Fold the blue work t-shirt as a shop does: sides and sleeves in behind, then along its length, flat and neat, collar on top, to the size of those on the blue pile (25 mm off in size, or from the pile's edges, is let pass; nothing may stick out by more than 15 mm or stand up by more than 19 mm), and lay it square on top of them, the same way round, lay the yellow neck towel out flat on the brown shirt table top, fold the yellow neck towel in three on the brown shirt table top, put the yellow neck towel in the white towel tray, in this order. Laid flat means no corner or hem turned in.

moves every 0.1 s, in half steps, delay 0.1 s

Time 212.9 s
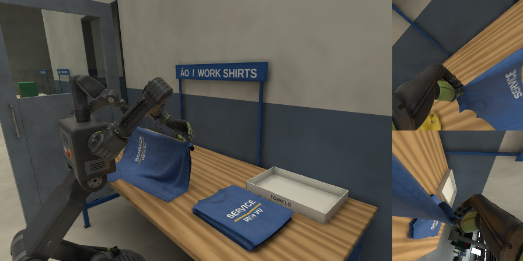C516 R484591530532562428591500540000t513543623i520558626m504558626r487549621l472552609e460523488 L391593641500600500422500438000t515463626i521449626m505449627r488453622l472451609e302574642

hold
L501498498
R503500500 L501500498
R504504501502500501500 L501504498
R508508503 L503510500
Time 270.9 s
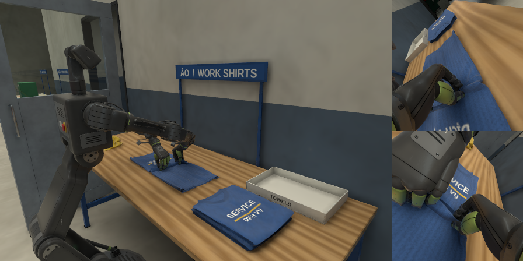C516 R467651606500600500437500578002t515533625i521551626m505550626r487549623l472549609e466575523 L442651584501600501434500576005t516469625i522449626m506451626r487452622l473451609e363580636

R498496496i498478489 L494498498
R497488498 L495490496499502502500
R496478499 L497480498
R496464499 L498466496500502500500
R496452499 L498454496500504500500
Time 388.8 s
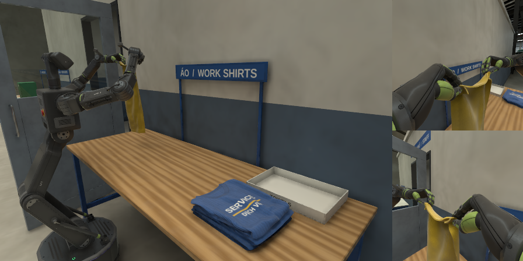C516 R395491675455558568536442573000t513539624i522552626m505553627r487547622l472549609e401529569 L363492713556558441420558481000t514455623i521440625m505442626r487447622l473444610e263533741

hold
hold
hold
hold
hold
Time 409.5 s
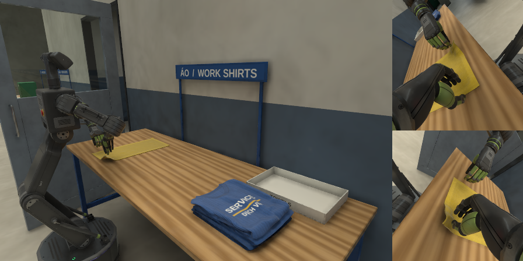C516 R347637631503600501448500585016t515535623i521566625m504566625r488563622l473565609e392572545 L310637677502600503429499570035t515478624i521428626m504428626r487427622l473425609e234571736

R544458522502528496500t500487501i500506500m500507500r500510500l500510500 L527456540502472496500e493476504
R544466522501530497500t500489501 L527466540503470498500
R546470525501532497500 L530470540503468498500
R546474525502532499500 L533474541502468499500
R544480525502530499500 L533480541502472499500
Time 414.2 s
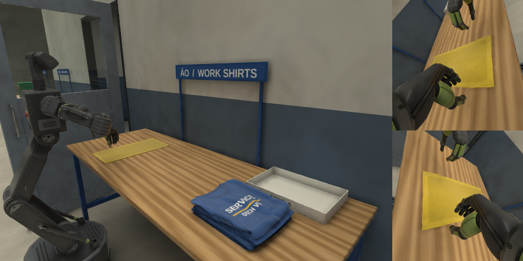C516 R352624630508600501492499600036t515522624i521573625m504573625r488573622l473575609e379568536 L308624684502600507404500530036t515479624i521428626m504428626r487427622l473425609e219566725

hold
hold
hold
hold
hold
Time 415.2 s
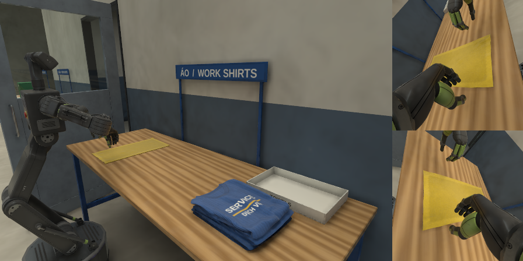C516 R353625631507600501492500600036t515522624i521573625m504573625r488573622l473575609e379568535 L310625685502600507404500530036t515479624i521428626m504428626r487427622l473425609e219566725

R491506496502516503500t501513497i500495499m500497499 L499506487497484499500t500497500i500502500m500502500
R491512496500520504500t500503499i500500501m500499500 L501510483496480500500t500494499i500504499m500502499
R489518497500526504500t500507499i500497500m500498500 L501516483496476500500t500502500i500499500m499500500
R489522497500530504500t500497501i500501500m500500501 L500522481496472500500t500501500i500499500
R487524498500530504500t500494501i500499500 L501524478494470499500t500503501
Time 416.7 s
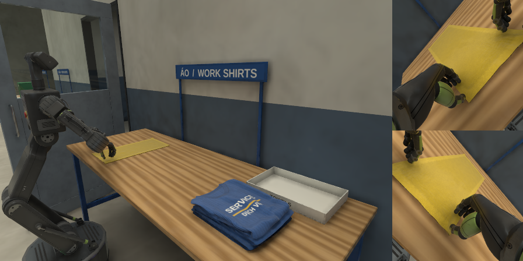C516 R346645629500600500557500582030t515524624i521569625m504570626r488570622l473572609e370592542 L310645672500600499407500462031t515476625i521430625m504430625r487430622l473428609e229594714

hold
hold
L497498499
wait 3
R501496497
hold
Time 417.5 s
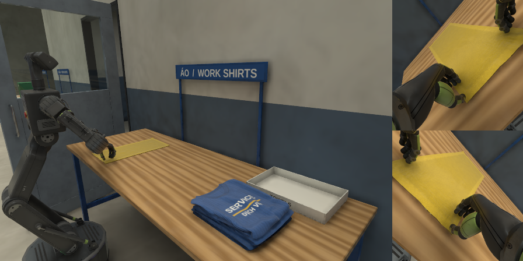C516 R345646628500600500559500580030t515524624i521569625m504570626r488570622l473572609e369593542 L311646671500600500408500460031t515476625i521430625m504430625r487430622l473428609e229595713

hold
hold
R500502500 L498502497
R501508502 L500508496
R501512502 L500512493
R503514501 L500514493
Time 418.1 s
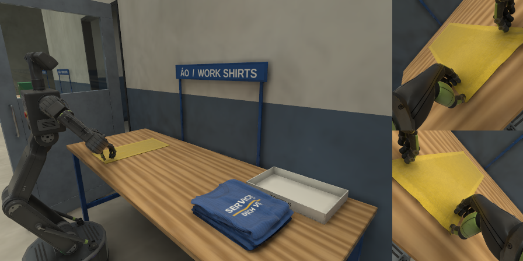C516 R346647629500600500559500580030t515524624i521569625m504570626r488570622l473572609e369593542 L311647671500600500408500460031t515476625i521430625m504430625r487430622l473428609e229596713

R502514499 L499514494e506502499
R499514498 L498514497
R497512499 L499512498
R499510498 L499510498
R499506498t500500501 Lt500499500
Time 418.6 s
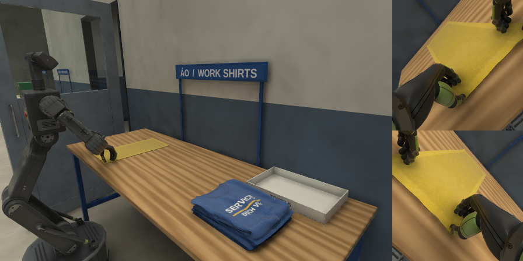C516 R346651629500600500559500581030t515524624i521569625m504570625r488570622l473572609e368594541 L311651670501600500408501460031t515476625i521431625m504431625r487430622l473428609e230597712

hold
Li501500501m499500501
Ri500501500
Rt500505500i500496500m500495500r500495500l500495500 L497508499t501494500i501504501m500504501r500506500l500505500
Li500506500m500505500
Rt500506500i500495500m500495500r500494500l500495500 L497508499499500503500i500507500m500506500r500506499l500505500
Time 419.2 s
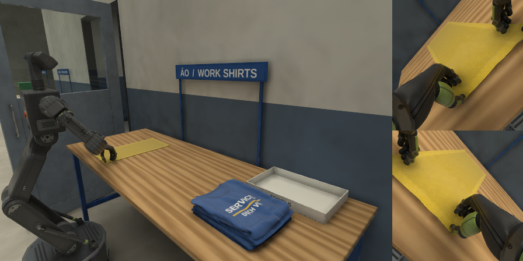C516 R346651629500600500559500581029t515525625i521569625m504569625r488569622l472571609e368594541 L311651670501600500408501460030t515476625i521432626m504431626r487431622l473429609e230597712

Rt500506500i500495500m500495500r500494500l500495500 Lt500495500i500508500m500506500r500506499l500505500
Rt500506500i500495500m500495500r500495500l500495500 Lt500495500i500507499m500505500r500506500l500505500
Rt500507499i500495500m500495500r500494500l500495500 Lt500495500i500508499m500506500l500505500
Rt500507499i500495500m500495500r500494500l500494500 L494510499t500494500i500508499m500506500r500505500l500505500
Rt501507499i500495500m500495500r500494500l500494500 Lt500494500m500505500r500506500l500505500
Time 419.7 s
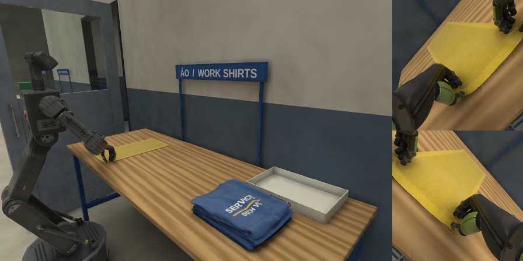C516 R346651629500600500559500581015t514531625i521561625m504561625r488560622l472562609e368594541 L311651670501600500408501460014t515469625i521441626m504440625r487441622l473437609e230597712

Ri500494500m500495500r500494500l500494500 Lt500493500i500506500m500505500l500505500
Rt501505500i500494500m500495500r500494500l500494500 Lt500497499i500506499m500506500r500505500l500505500
Rt500505500i500493500m500494500r500494500l500494500 Li500507499m500506500r500506500l500505500
Rt500505500m500494500r500495499l501494500 Li500507498m500507499r500506500l500505500
Rt500502500i500498499m500494500 Lt501488497i499505498m500502498l500506500
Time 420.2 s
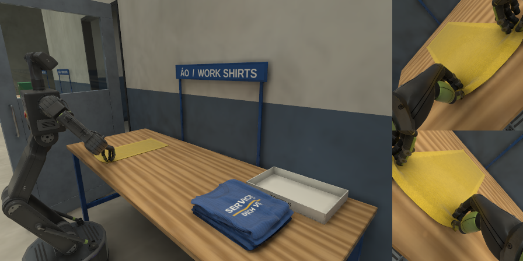C516 R346651629500600501559499581004t515535625i521555627m504555626r487550622l472553610e368594541 L311651670501600500408500460005t515467625i521448626m504447626r487449622l473445609e230597712

Rt500502499i500499499m500493499 Lt503473491i498511495m501505497
Rt502519494i499488496m501495497r500499500 Lt505461483i498516492m501508495
Rt503533486i498481492m501492495 Lt505460480i498520490m501510495
Rt505543478i497476489m501490493
Li498521490
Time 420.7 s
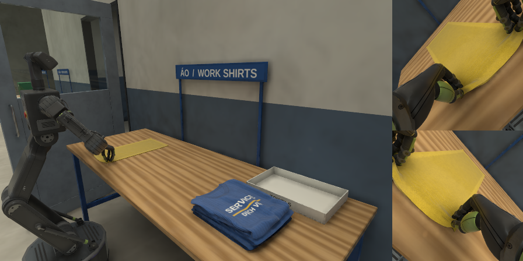C516 R346651629500600501559499581000t515536625i521551626m504551626r487547621l473549610e368594541 L311651670500600500408500460000t515463625i521449625m504447625r487453622l473451609e230597712

Lt505461480m501511495
Lm501511494
Lm501512494
Rt505540478m503489494
hold
Lt505461479i497521489
Ri496476488
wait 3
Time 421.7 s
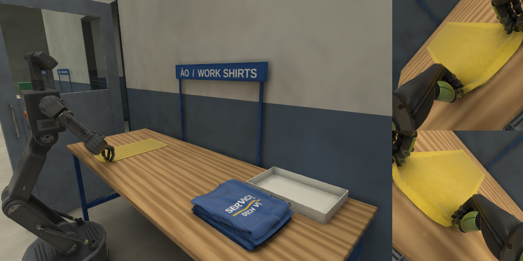C516 R346651629500600501559499581000t516538625i522551626m502550625r487547621l473549610e368594541 L311651670500600500408500460000t515463625i522450626m502448625r487453622l473451609e230597712

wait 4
R501500497 L498500501
R502490499499498498500 L499492503502498499500
R504476502502496496500 L502476503502496496500
R505462504504496495500 L505462504504496495500
R507452507502496496500 L508454509504494495500
R512450511502496496500e520478509 L512450511
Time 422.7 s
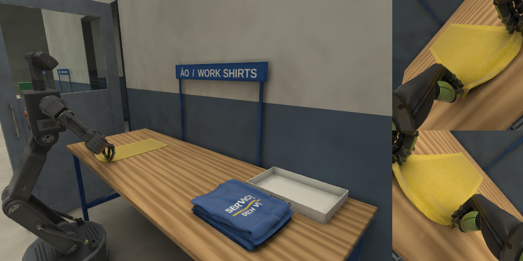C516 R347646630502600502557497582000t516539625i522552626m502550625r487547621l473549610e369593541 L312646671502600501409503458000t516462625i522449626m502448625r487453622l473451609e230597712

R518450514500498500500 L517450516499496503500
R523452518496500505500 L523452521498496504500
R528456523495502508500 L526456524496498505500
R531458528495502508500 L529458527494498506500
R532464529494500506500 L530464529495498508500
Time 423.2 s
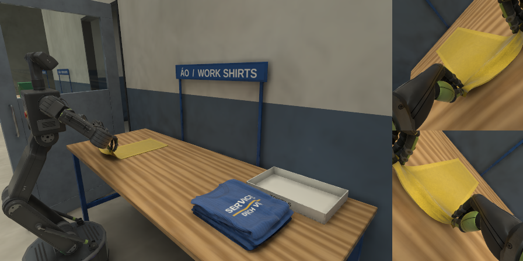C516 R353634634500600500557500582000t516539625i522552626m502550625r487547621l473549610e374587545 L317634676501600501411501455000t516462624i522449626m502449625r487453622l473451609e236593715

R534470528494500506500 L532470529494498509500e532474518
R537476529494502509500 L534474533492498510500
R539478532492502510500 L538476535492498510500
R541480536490502511500 L539482537492498510500
R541484536490502511500 L539484537492498510500
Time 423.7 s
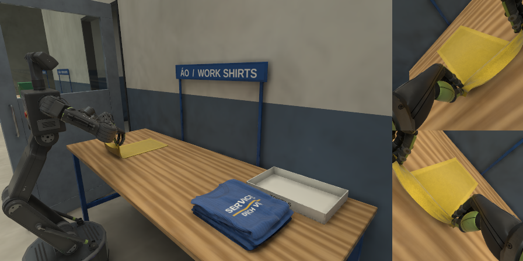C516 R363626643493600494557509582000t516539625i522552626m502550625r487547621l473549610e379582553 L326626684492599494412490454000t516462624i522449626m502450625r487453622l473451609e245587719

R541490536492502510500t504539479e511482540 L539488537492498510500
R539496537492502510500 L539494537492498510500
R539502537493502511500 L539504537490498511500
R540510534493502511500 L539512537490498511500
R540516534492502510500 L539516537492498510500
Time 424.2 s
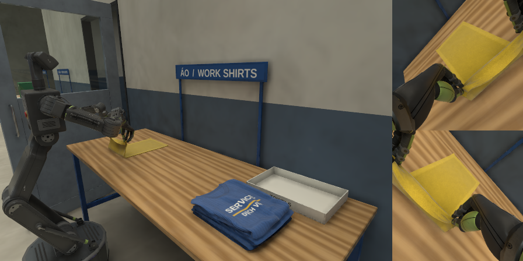C516 R374625653482597486557522579000t516540625i522552626m502550625r487547621l473549610e381578565 L337625695481597485414477454000t516461624i522449626m502450625r487453622l473451609e254584720

R538520535492500510500 L537520536494498509500
R536524532492500510500 L534524533494500509500
R534526528492502510500 L532526529492500510500
R530532526493502507500 L530532529494498509500t504463480
R528536525493500507500 L529536527494498509500
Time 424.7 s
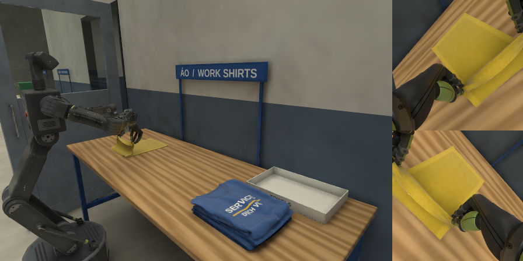C516 R384631662472593478555535576000t516540625i522552626m502550625r487547621l473549610e380578577 L347631704472593477418464456000t516461624i522449626m502450625r487453622l473451609e264584717

R526542524494500509500 L525540522494500509500
R524544520495500508500 L523542518494500506500
R517542513496500505500 L518542517496500505500
R511536510495500503500 L512538511496500505500
R507526507497500502500 L508526505
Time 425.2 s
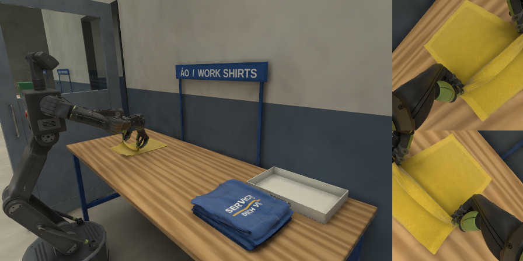C516 R391643668465589472551543574000t516541625i522552626m502550625r487547621l473549610e376580589 L354643710465589472421456458000t516461624i522449626m502450625r487453622l473451609e274585712

R505516504 L504518502
R502508499500500500500 L501508502500500500500
hold
hold
hold
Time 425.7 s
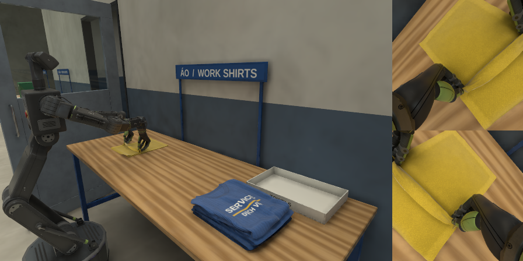C516 R392647669463588470551545573000t516541624i522552626m502550625r487547621l473549610e374581594 L356647711464588470422454458000t516461624i522449626m502450625r487453622l473451609e277586710

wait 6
R501496502 L501496502
R506496506 L504496507
R509494506 L508496509
R508494505 L507496507
R506496501
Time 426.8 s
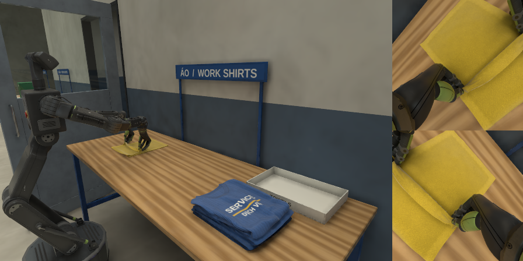C516 R394647670464588471551545573000t516541624i522552626m502550625r487547621l473549610e373581596 L357647713464588470422454458000t516461624i522449626m502450625r487453622l473451609e279585709

L500496500
hold
hold
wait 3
R499498498t504535481i496477489m503491495r500502501l499501500 Lt503466482i497520491m502507496r500499500l499499500
Rt501517492i498492496m502501499r499509501l498508501 L500496500t501483492i498506497m501496499r499489501l498494501
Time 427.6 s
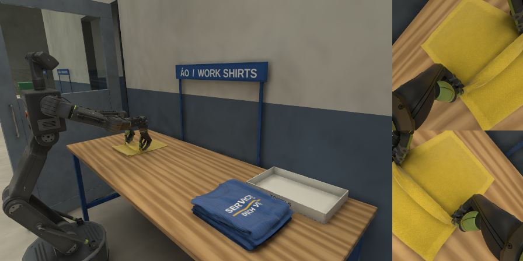C516 R395647671464588471551545573000t516541624i522553626m502550625r487547621l473549610e373580597 L358647713464588470422454458000t516461624i522449626m502450625r487453622l473451609e279584709

R500496500t499491499i499514501m501517501r499521502l498521501 Lt499509500i499486500m501482501r499479501l498477501
R501496502502500499500t499477500i499522499m501524501r500529501l500527500 L501496502502500499500t499523500i500476499m500478501r500477500l500475500
R501496502t499473500i498521498m502519499r501521500 Lt500526501i500477499m502482501r501480499
R500496500t500482500i499514498m502513499r501510498 L500496500502500499500t500517500i500485499m501488500l501491499
R500494500502500499500t500494500i500505499m501505499l501504499 L500496500t500505500i500496500l501495499
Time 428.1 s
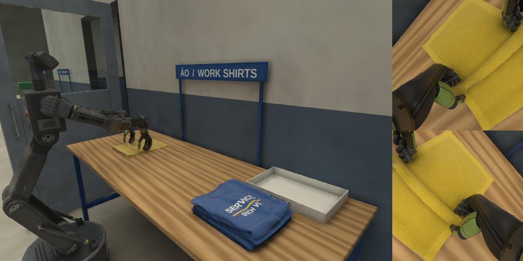C516 R395647671464589471551545573039t515520624i521574625m504573625r487576623l472577610e373580597 L358647714464589471422454458041t515482624i521425625m504428625r487426622l472426610e280584709

R500494500r500501499 L501494502502500499500m500497500
R502496499501500497500i500499501 Lt500499500l501498500
R500496500 L502496499501500497500l500499500
R500496500502500499500i500499500 L502496499
R501496502 L500496500
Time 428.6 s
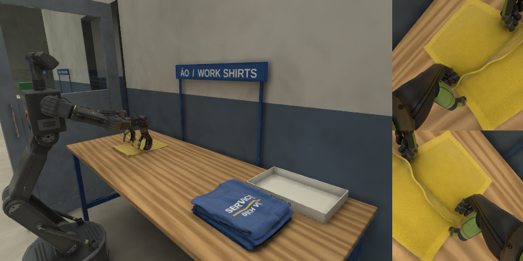C516 R396646672465589472551544574044t515517624i521576626m504577625r487577621l472579609e373580597 L359646714465589472421456457045t515483624i521423625m504423625r487423622l473421609e280584709

R500496500502500499500 L500496500502500499500
L500498500
R499498498
hold
hold
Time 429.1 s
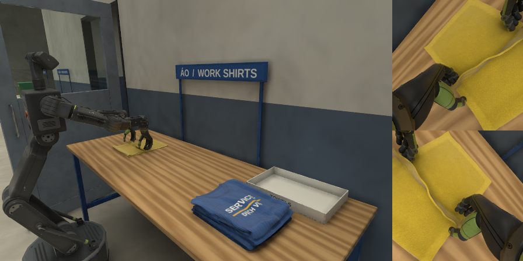C516 R397646673466590472552543574044t515517624i521576625m504577625r487577621l472579609e373580597 L359646715466590473421457457045t515483624i521423625m504423625r487423622l472421609e280584709

hold
hold
hold
R497496495 L498496497
hold
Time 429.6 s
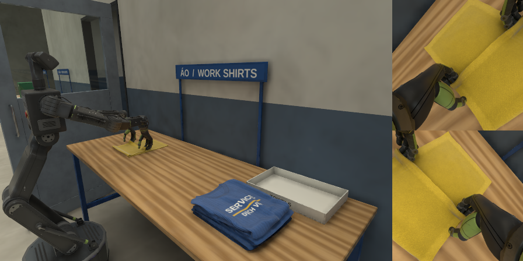C516 R396646673466590472552543574044t515517624i521576625m504577625r487577621l472579609e373580598 L359646715466590473421457457045t515483624i521423625m504423625r487423622l472421609e280584709

R498498497 L498496497
hold
hold
R506496506502500496500t500505500i500495500m500496500r500495500l500495500 L506496506501500497500t500495500i500505500m500505500r500505500l500505500
R515494512504500495500 L513494513504500495500
R521490518506500494500r500495500l500495500 L522490520506500494500i500505500m500505500r500505500l500505500
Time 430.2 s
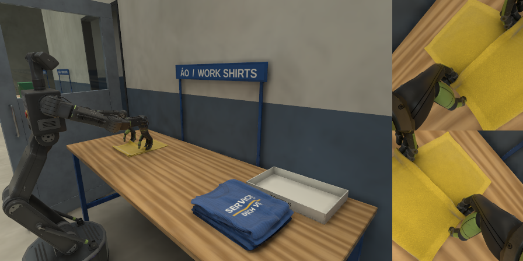C516 R397646673466590473552542575043t515518624i521575625m504576625r487576622l472578609e373580598 L360646715466590473420457457043t515482624i521424625m504424625r487424622l472422609e280584709

R524488520506500491500t500504500i500497500m500496500r500496500l500497500 L525488522506500491500t500496500i500504500m500504500r500504500l500503500
R525484522510500486500t500502500i500499500m500500501r500495500l500496500 L525484522510502486500m500501500r500506500l500506500
R524480520513498483500t501514497i500493499m500497500l500496500 L523480521514502482500t501488498i500507499m500504499r500506500l500506500e498492508
R521476518514498482500t500505499i500498500m500499500r500496500l500496500 L519476519514502482500t500497500i500503500m500502500r500505500l500506500e491492512
R518472514516498481500t501513497i500493499m500495499r500497500l500497500e514492484 L518472517514502482500t500501500i500499500m500501500r500497500l500497500
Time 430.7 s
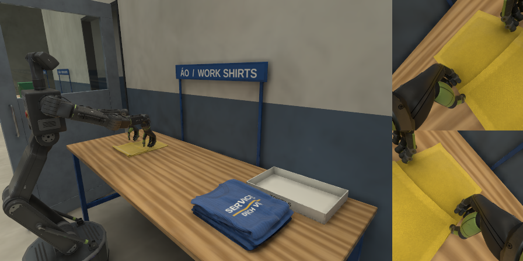C516 R404643679476595480555531578030t516526624i521569625m504572625r487568621l472571609e372578601 L367643722475595480416469455028t515474624i521432625m504430625r487433622l472431609e282582709

R518468514517498482500t499494502i500503501m500499501r500503500l500502500 L518468517514502482500t499505501m500499500
R518464514516498483500 L517464516514502482500m500499500
R514468510512498485500t499491502 L512466511513502483500
R509472506510498489500r500501500 L507472507509502488500
R504484502506500494500 L503484505
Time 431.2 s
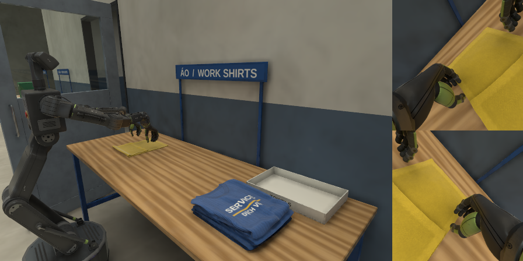C516 R410635684492599493557510582028t515526624i521569626m504569626r487570622l472571609e375576596 L373635727492599493412490454030t515475624i521431625m504431625r487430622l473428609e278581712

Rm500500499 L502494499501500497500
hold
hold
hold
B507500500
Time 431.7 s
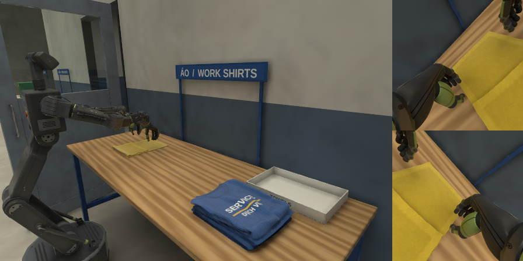C516 R411634685494600496557507582030t515524624i521569626m504569625r487570622l472571609e376576595 L374634727495600495411493454030t515475624i521431625m504431625r487430622l473428609e277580713

B518500500
B529500500
B537500500
B541500500
R500498500 B538500500
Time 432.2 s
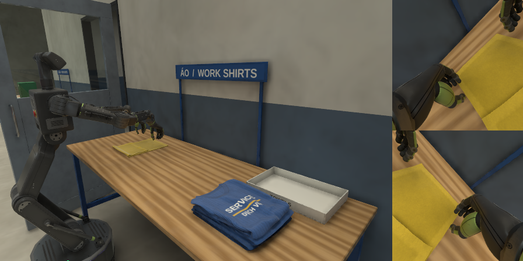C516 R422634693494600495557507582030t515524624i521569626m504569625r487570622l472571609e384576602 L384634736495600495411493454030t515475624i521431625m504431625r487430622l473428609e286580719

B530500500
B519500500
B507500500
hold
hold
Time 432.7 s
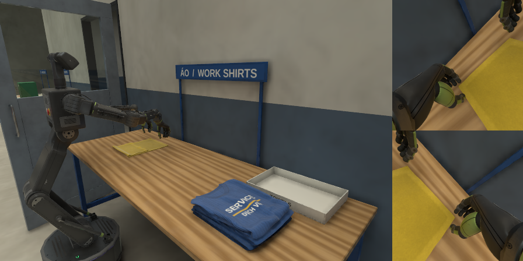C516 R431634700494600495557507582030t515524624i521569626m504569625r487570622l472571609e396576609 L394634743495600495411493454030t515475624i521431625m504431625r487430622l473428609e296581729

hold
R502502503
hold
hold
hold
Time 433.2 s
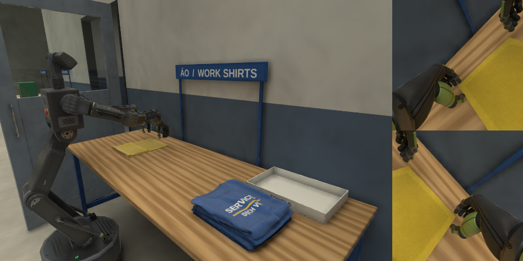C516 R431634700494600495557507582030t515524624i521569626m504569625r487570622l472571609e395576610 L393634743494600495411493454030t515475624i521431625m504431625r487430622l473428609e297580728

hold
hold
R499502498 L500502500
R499508503502500499500 L501508502502500499500
R500514504 L503514501
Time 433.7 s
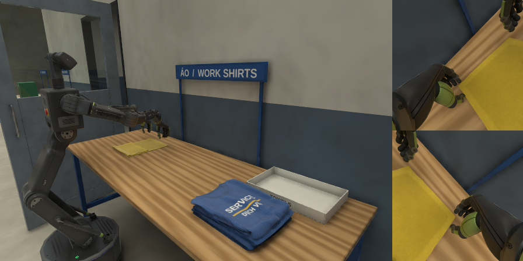C516 R431634700494600496557507582030t515524624i521569626m504569625r487570622l472571609e395576610 L393634743495600495411493454030t515475624i521431625m504431625r487430622l473428609e297581728

R500520504502500496500 L504520502502500496500
R499524503504502495500 L502524503504502495500
R499528503504502495500 L502528503
R502530503502500496500 L504528502504500495500
R501530502502500496500 L502530503504500495500
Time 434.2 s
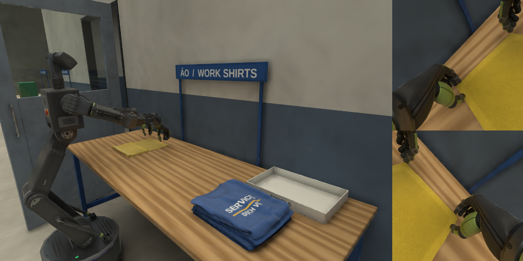C516 R431641702497600498558503582030t515524624i521569626m504569625r487570622l472571609e393579611 L395641744497600498411497455030t515475624i521431625m504431625r487430622l473428609e297583726

R499528503502500496500 L501530502
R498528501502500496500 L500528500503500498500
R499528498 L499526498
R498524497 L497524499
R497516499 L499516498
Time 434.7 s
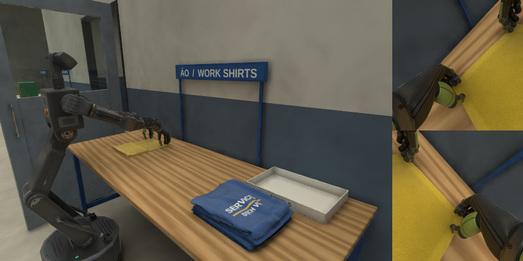C516 R432650703500600500558500582030t515524624i521569626m504569625r487570622l472571609e390582614 L395650745500600500411500455030t515475624i521431625m504431625r487430622l473428609e298587723

R499510498 L499510498
R498504497
hold
Rm499500501 Li500499500
hold
Rt500505500i500495500m500496501r500495500l500495500 Lt500494500i500503500m500504500r500505500l500505500
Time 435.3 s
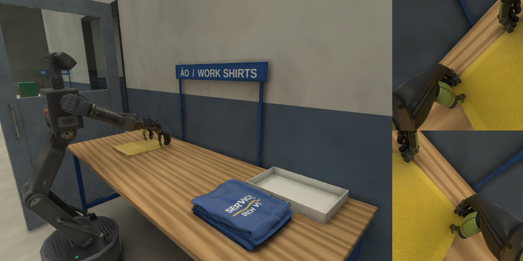C516 R432651703500600500558500582030t515524624i521569626m504569625r487570622l472571609e389583615 L396651745500600500411500455030t515476624i521432625m504431625r487430622l473428609e299587722

Rm500495500 Lt500495500
Rt500506500i500494500m500494500r500495500l501495500 Lt500495500m500504500r500506500l500505500
Rt500506500i500494500m500494500r500495500l501495500 Lt500495500i500504500m500504500r500506500l500505500
Ri500494500m500495500r500495500l500495500 Li500504500m500504500r500506500l500505500
Rt500506500i500494500m500494500r500495500l500495500 Lt501495500i500504500m500504500r500506500l500505500
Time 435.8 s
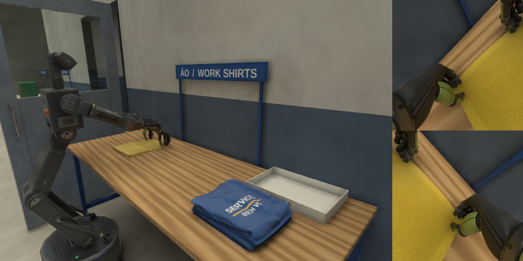C516 R432651703500600500558500582018t515529625i521562626m504562626r487563622l473564609e389583616 L396651745500600500411500455021t514471625i521435625m504436625r487438622l473435609e299587722

Rt500506500i500493500m500494500r500495500l500495500 Lt501494499i500504500m500504500r500506500l500505500
Rt500507500i500493500m500494500r500495500l500495500 Li500504500m500504500r500506500l500505500
Rt500507499i500492499m500494499r500495500l500495500 Lt500494500i500504500m500504500r500506500l500505500
Rt500508499i500492498m500494499r500495500l500495500 Li500505500m500504500r500506500l500505500
R497506495i500496499m500494500r500495500l500495500 Lt500495500i500505500m500505500r500506500l500505500
